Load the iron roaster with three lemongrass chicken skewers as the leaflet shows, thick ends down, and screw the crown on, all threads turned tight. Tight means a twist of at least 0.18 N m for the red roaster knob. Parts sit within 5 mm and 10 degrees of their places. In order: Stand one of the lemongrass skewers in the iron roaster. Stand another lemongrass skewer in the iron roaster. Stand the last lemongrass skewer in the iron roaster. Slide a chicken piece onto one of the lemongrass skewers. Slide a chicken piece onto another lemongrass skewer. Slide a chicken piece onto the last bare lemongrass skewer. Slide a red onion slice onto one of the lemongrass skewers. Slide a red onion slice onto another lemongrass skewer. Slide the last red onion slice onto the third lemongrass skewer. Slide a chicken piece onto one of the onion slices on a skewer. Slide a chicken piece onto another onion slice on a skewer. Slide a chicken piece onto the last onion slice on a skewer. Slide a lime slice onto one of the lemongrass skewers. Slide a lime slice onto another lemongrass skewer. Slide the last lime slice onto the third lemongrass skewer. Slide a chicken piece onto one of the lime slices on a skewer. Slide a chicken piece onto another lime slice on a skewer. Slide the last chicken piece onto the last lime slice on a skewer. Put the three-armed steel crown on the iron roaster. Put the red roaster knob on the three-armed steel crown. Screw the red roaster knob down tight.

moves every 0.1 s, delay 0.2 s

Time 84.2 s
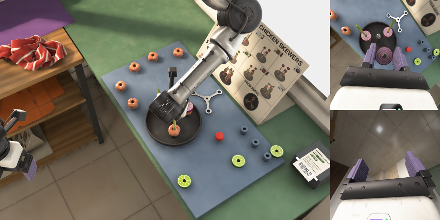C557 R406708338500600500599500488094e348650394 L508749418519576562596500471043e550678443

L500530501499500500500
L500540500
L500549500
L499549500
L499542500
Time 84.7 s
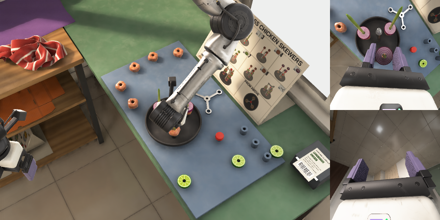C557 R406708338500600500599500488094e348650394 L508766418519576562596500471043e542688442

L500530500
L501518500
L501508499
hold
hold
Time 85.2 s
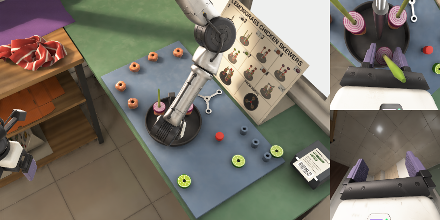C557 R406708338500600500599500488094e348650394 L508783418519577561596500471043e534694441

hold
hold
L500500501500500500513
hold
L500500500
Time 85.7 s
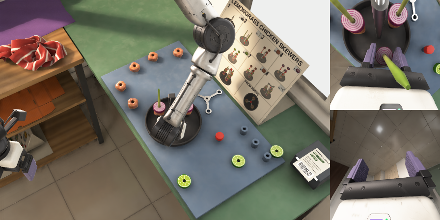C557 R406708338500600500599500488094e348650394 L508783418519577561596500471043e534694441

hold
hold
hold
hold
hold
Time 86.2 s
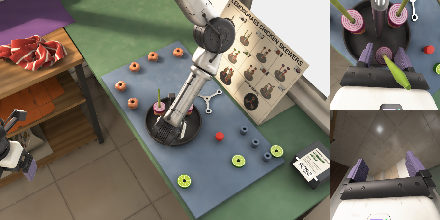C557 R406708338500600500599500488094e348650394 L508783418519577561596500471056e534694441

L500483500
L500466500500499500500
L501451500500495500503
L499446501501490500500
L495445504501486500500
L490451510501483500500e525473508
